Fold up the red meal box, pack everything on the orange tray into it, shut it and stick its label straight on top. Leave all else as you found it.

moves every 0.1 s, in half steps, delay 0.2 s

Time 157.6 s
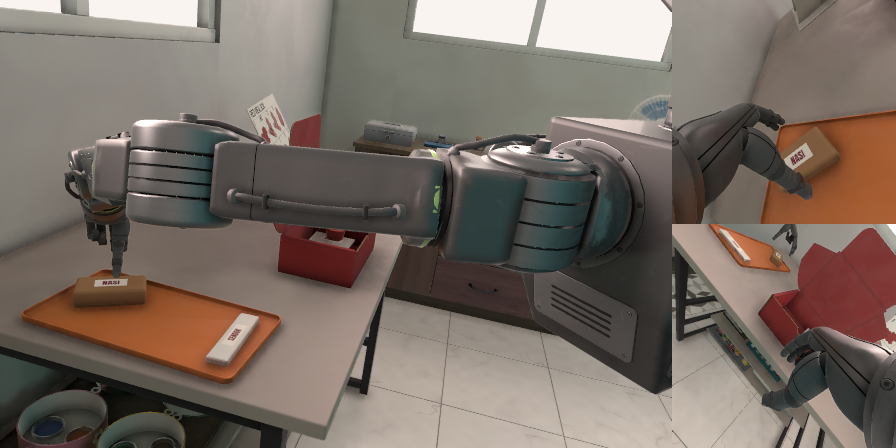C521 R567591499500600500400500502055t513506605i517573605m503573605r490573602l477573592e662534483 L423597442500600500532500405081t512510604i520411604m505411605r491466555l482467550e471535361

L506498500
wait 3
L500512500
L497530500
L494548500
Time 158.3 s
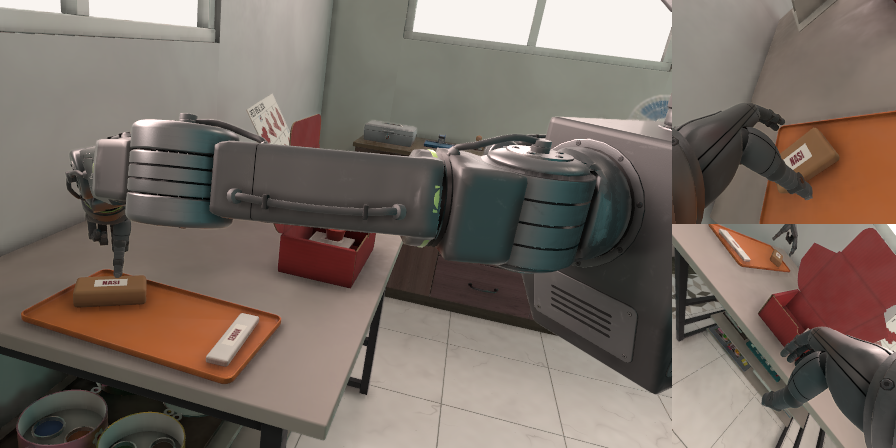C521 R567591499500600500400500502055t513506605i517573605m503573605r490573602l477573592e662534483 L424597443500600500532500405081t512510604i520411604m505411605r491466555l482467550e471535361

L493556499
L493556499
L497548500
L499530499
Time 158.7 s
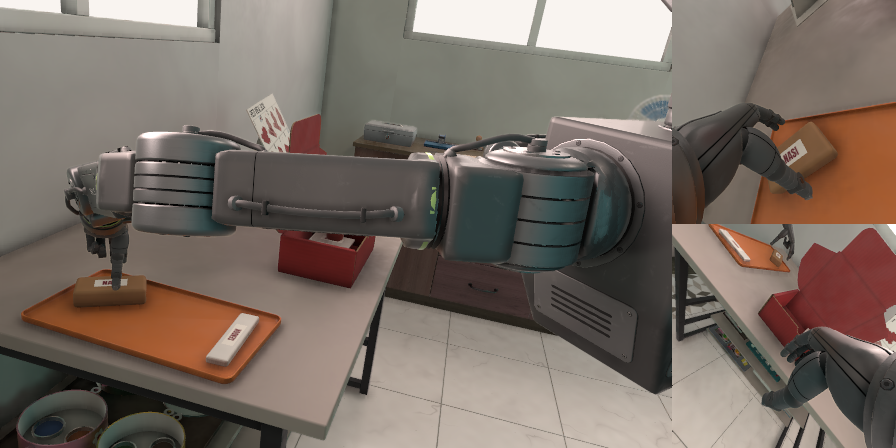C521 R567591499500600500400500502055t513506605i517573605m503573605r490573602l477573592e662534483 L422604443500600500532500405081t512510604i520411604m505411605r491466555l482467550e472538364

hold
L501502499
hold
hold
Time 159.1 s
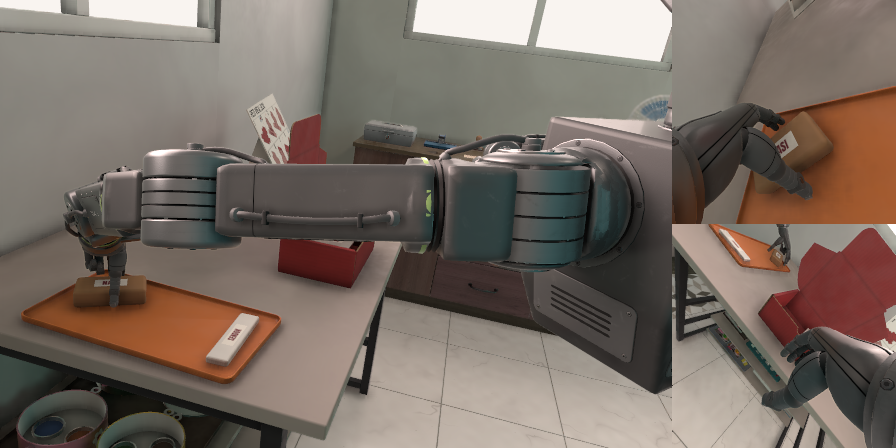C521 R567591499500600500400500502055t513506605i517573605m503573605r490573602l477573592e662534483 L422611443500600500532500405081t512510604i520411604m505411605r491466555l482467550e472542366

Lt500498500i500506501m500503500
Lt500493501i500512501m500508500
Lt500488501i500514501m500512500
Lt500486500i500512500m500512500
Lt500489500i500505500m500512500
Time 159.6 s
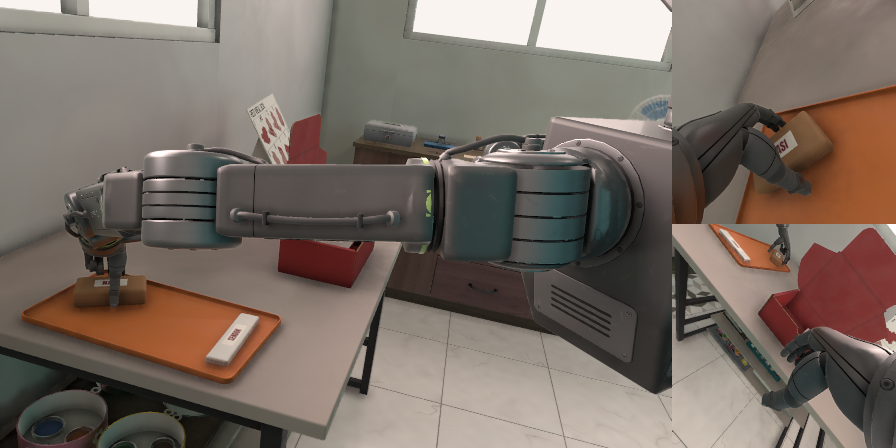C521 R567591499500600500400500502055t513506605i517573605m503573605r490573602l477573592e662534483 L422611443500600500532500405074t513505604i520421605m505417605r491466555l482467550e472542367

Lt500499500i500499500m501500500
Lt500498501i500501500m500499500r500500499l500500499
Lt500492501i500504500m500501500r500500497l501500498
L501494499t500487500i499508500m500507500
L501480499i499508500m500506499l501500498
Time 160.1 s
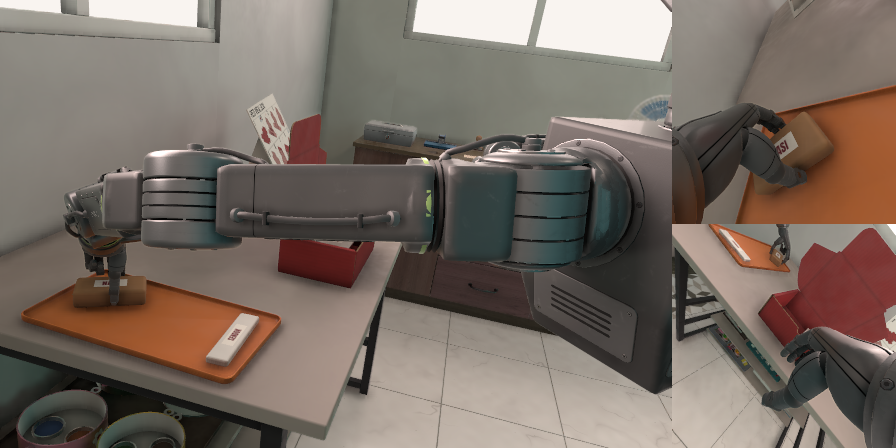C521 R567591499500600500400500502055t513506605i517573605m503573605r490573602l477573592e662534483 L422611443500600500532500405057t513495605i520427605m505425605r491466555l482467550e472542366

L503460500r500500498l500500498
L509434503500502500500t501489499r500500498e496464490
L517416508500504500500r500500498l500500498e497454486
L534410519500506500500r500500498
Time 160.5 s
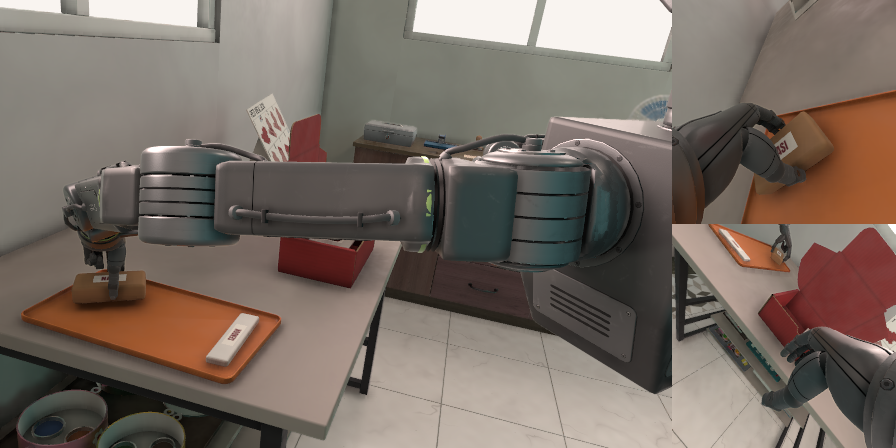C521 R567591499500600500400500502055t513506605i517573605m503573605r490573602l477573592e662534483 L421607443500600500532500405054t512494605i520428605m505427605r492466552l482467547e472541366

L553414528500508500500
L577428535500512500500r500499498l500499498
L596444536500514500500
L612462524500516500500
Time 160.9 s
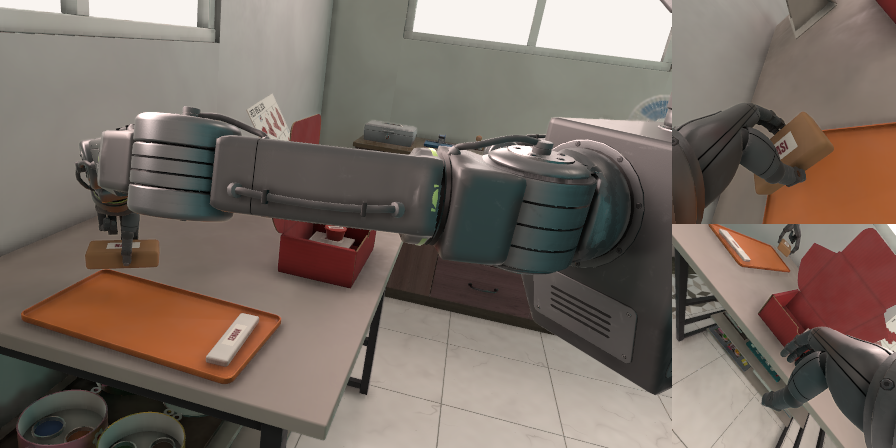C521 R567591499500600500400500502055t513506605i517573605m503573605r490573602l477573592e662534483 L428593447500600500529500404054t513494605i520428605m505427605r492466550l482467545e471533363

L622474511500518500500e501478470
L629486495500518500500r500499499l500499499e501482465
L631492487501518499500e501486467
L633498482500518497500
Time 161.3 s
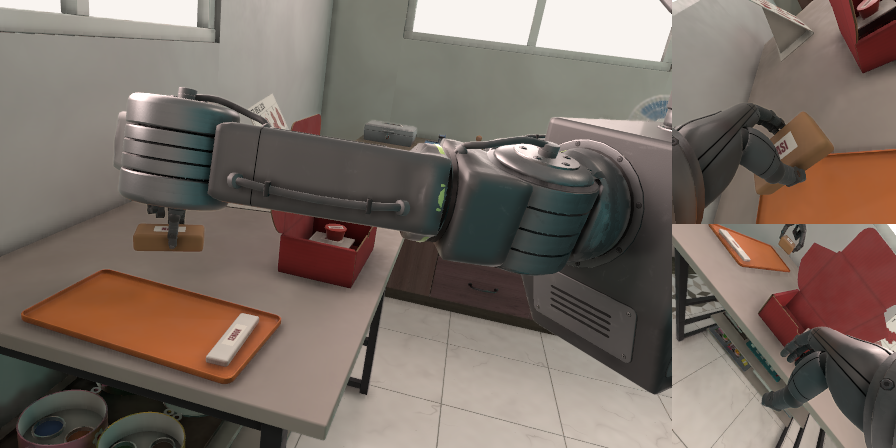C521 R567591499500600500400500502055t513506605i517573605m503573605r490573602l477573592e662534483 L446586451499600500519500402054t513494605i520428605m505427605r492465548l482466544e471529358

L634500481500518497500
L635500482499518499500
L634500484499516499500
L626498495499518499500
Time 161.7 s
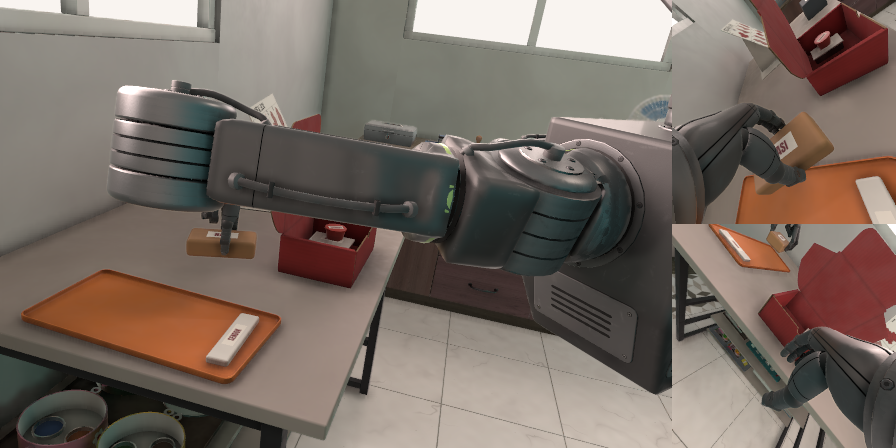C521 R567591499500600500400500502055t513506605i517573605m503573605r490573602l477573592e662534483 L469586448499600500509500400054t513494605i520428605m505427605r492464547l482465543e471527352

L613498511500518497500
L593498541501518499500e500490566
L574500570501516499500e504484592
L558500596500516500500
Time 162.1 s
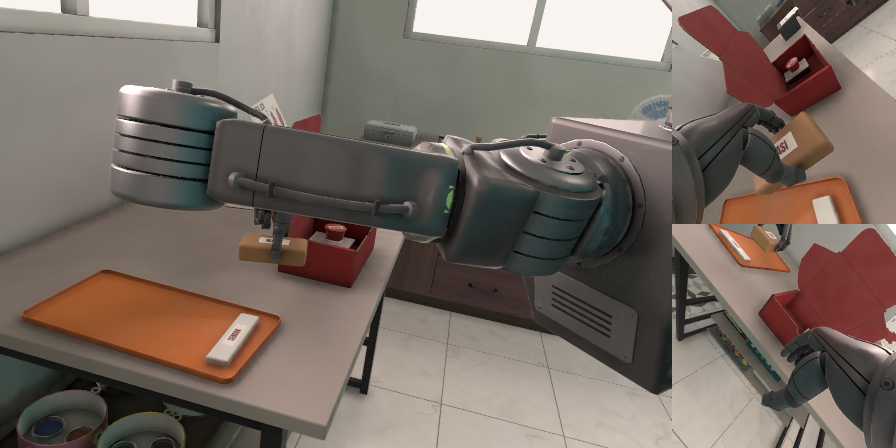C521 R567591499500600500400500502055t513506605i517573605m503573605r490573602l477573592e662534483 L489586449500600500499500400054t513494605i520428605m505427605r492464547l482465543e471527353

L547498613500518500500
L540496621500518500500
L539496625501518499500
L539498625501516499500
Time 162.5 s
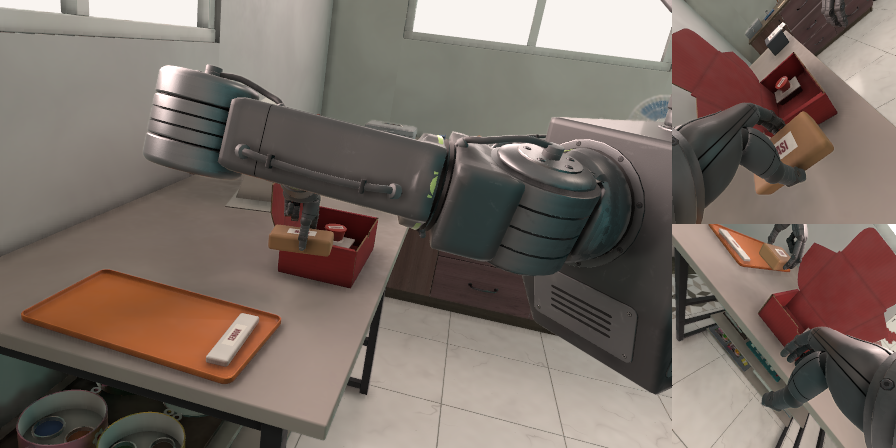C521 R567591499500600500400500502055t513506605i517573605m503573605r490573602l477573592e662534483 L499586465500600499489499401054t513494605i520428605m505427605r492464547l482465543e473524371

L537498624503516500500
L534506612503514500500e556524606
L528520595503512500500e556530592
L520540569501510501500e548536571
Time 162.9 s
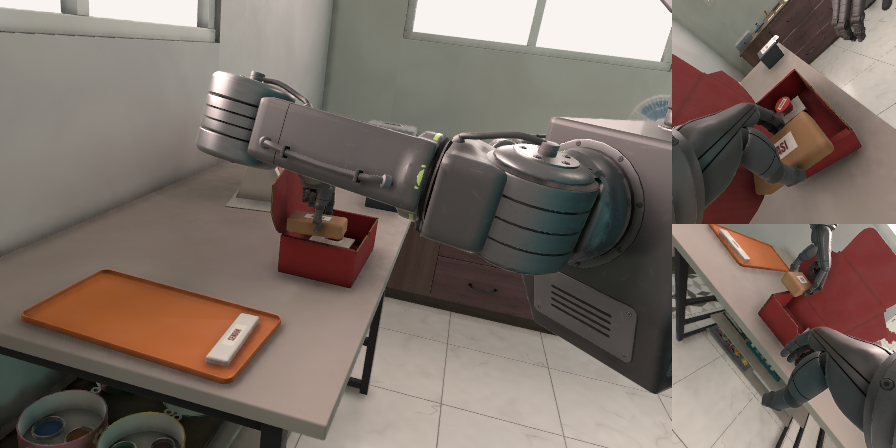C521 R567591499500600500400500502055t513506605i517573605m503573605r490573602l477573592e662534483 L506586487500600499479499402054t513494605i520428605m505427605r492464547l482465543e480526392

L511560544
L505576521
L499582507503500500500
L500578500
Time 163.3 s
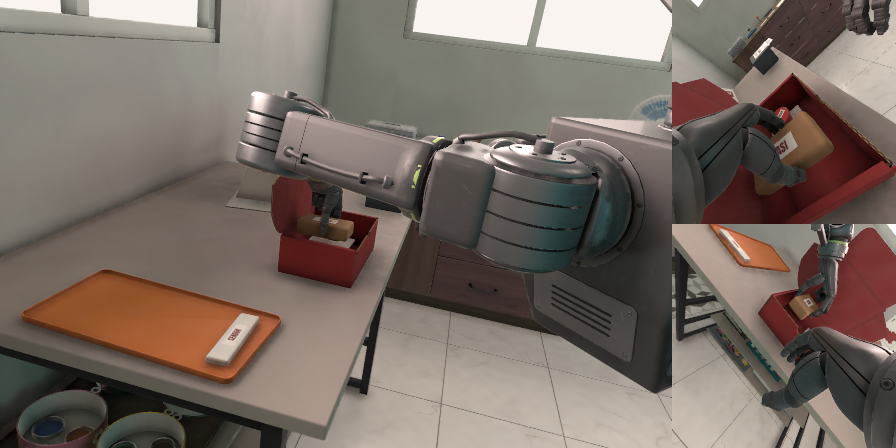C521 R567591499500600500400500502055t513506605i517573605m503573605r490573602l477573592e662534483 L509594499500600499473499404054t513494605i520428605m505427605r492464547l482465543e488532405

L500566497
L500550497
L500534497
L498518496
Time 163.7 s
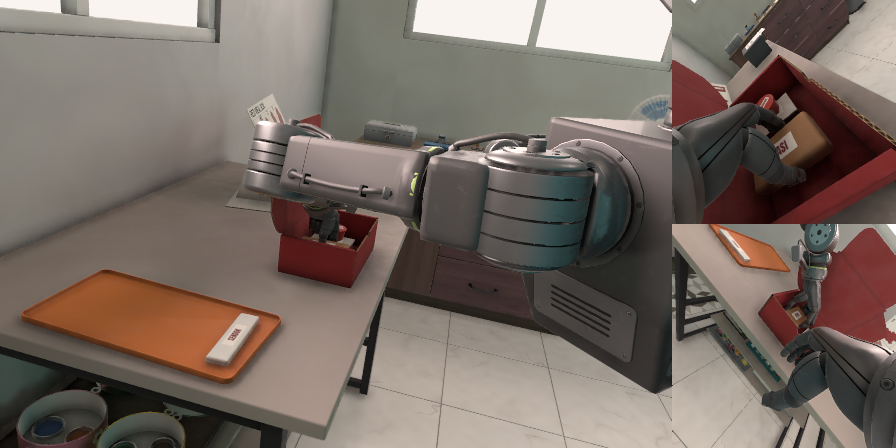C521 R567591499500600500400500502055t513506605i517573605m503573605r490573602l477573592e662534483 L509607500501600500473500404054t513494605i520428605m505427605r492464547l482465543e491540407

hold
hold
hold
hold
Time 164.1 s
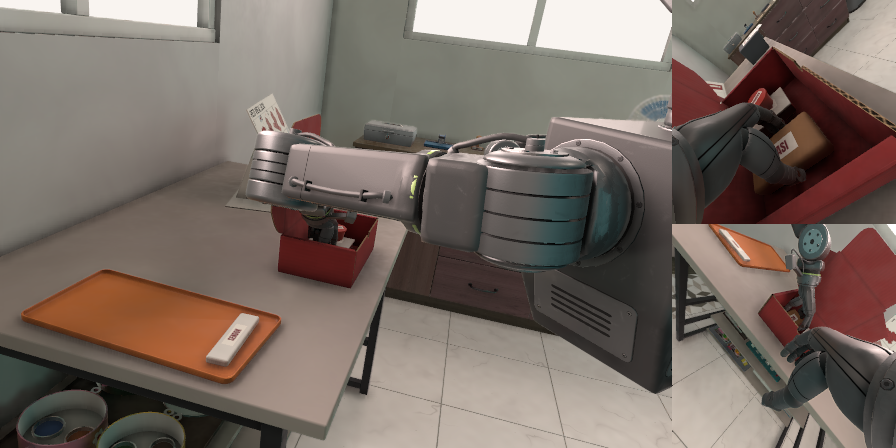C521 R567591499500600500400500502055t513506605i517573605m503573605r490573602l477573592e662534483 L509611500500600500473500404054t513494605i520428605m505427605r492464547l482465543e492543408

hold
L500498497
L498498496
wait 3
Lt500492500i500505500m500503500
L500496497t500497500i500502500m500501500
L500494497t500501500i500499500m500499500
L501490499t500501500m500499500
L503474497t500502500i500498500m500498500e499484501
L501456496t500502500i500497500m500497500e496468502
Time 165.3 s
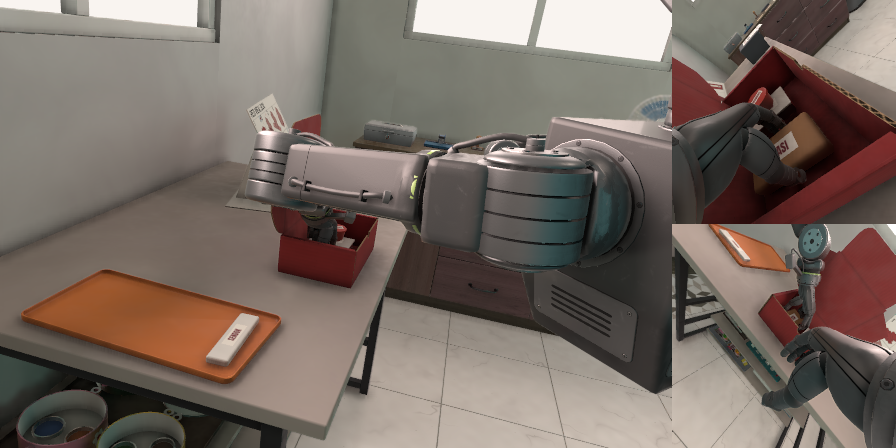C521 R567591499500600500400500502055t513506605i517573605m503573605r490573602l477573592e662534483 L508611499500600500473500404056t512495605i520427605m505427605r492464547l482465543e491543407

L501436496t500505500i500494500m500494500r500500501l500501501e493458499
L503420497t500506500i500494500m500494500r500501504l500500502e491460495
L511414494r500501503l500501504e491458495
L520414491r500501506l500501502e493456493
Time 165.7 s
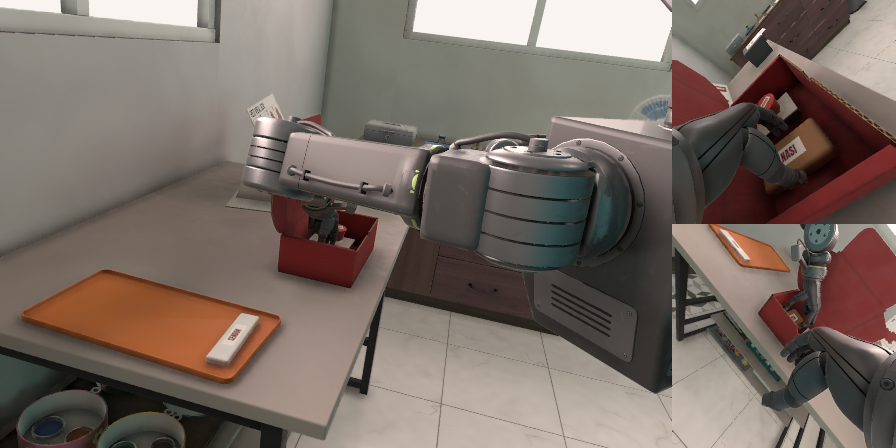C521 R567591499500600500400500502055t513506605i517573605m503573605r490573602l477573592e662534483 L509605499500600500473500404063t512498605i520423606m505423605r492464548l482465543e490538407

L529424489r500501504l501502503e497456497
L534438488r500501504l501501503
L527462489r500500502l501500503
Ll500500502
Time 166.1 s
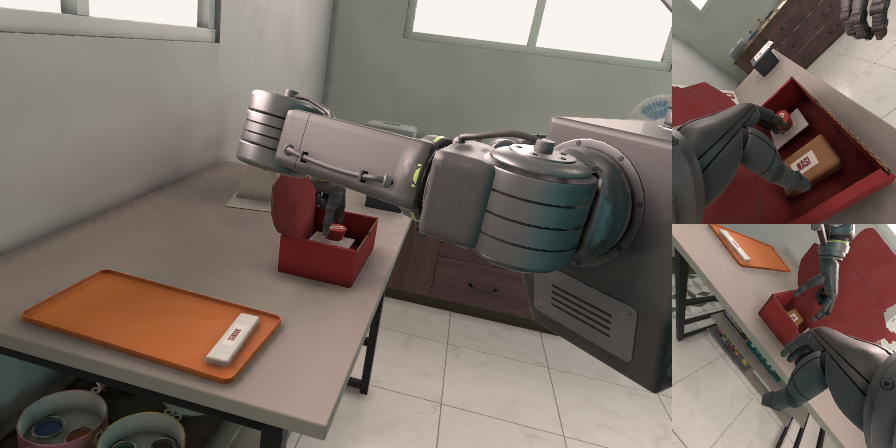C521 R567591499500600500400500502055t513506605i517573605m503573605r490573602l477573592e662534483 L511590499500600500473500404071t512503605i520419606m505419605r492466554l482467547e488530405

L504494496
hold
hold
B498496500
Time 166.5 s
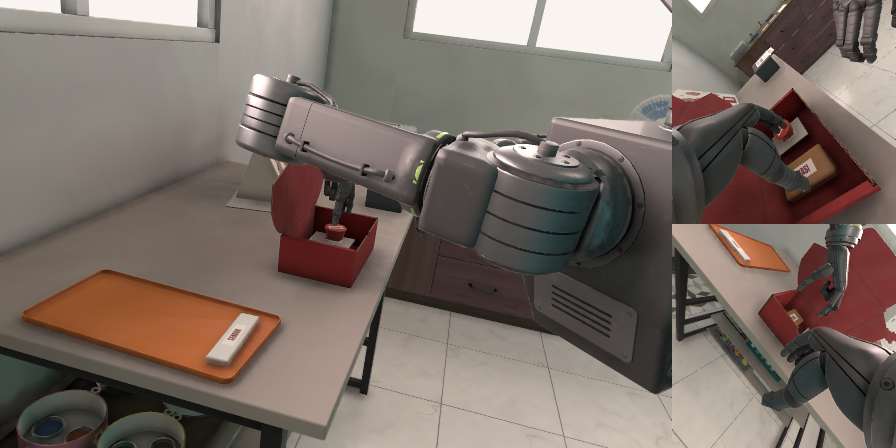C521 R567591499500600500400500502055t513506605i517573605m503573605r490573602l477573592e662534483 L515586498500600500473500404071t512503605i520419606m505419605r492466556l482467550e488527405

B492487499
B486479498
B485477498
B491484499
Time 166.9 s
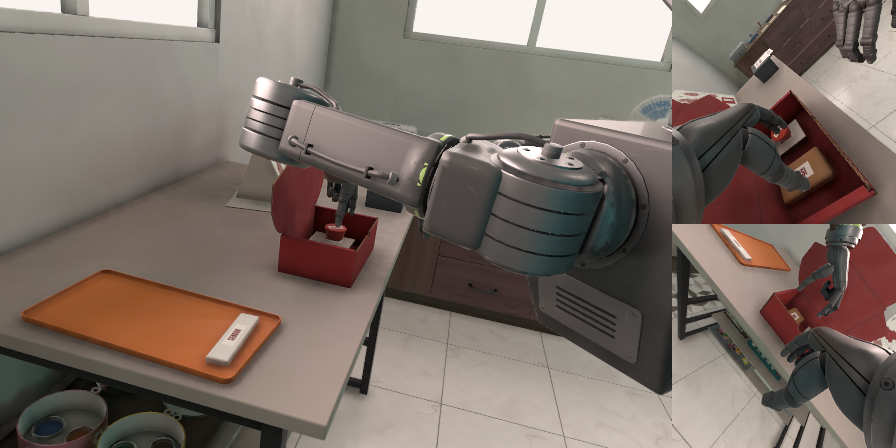C521 R570591499500600500400500502055t513506605i517573605m503573605r490573602l477573592e665534483 L518586498501600500473500404071t512503605i520419606m505419605r492466556l482467550e491527405

hold
hold
hold
hold
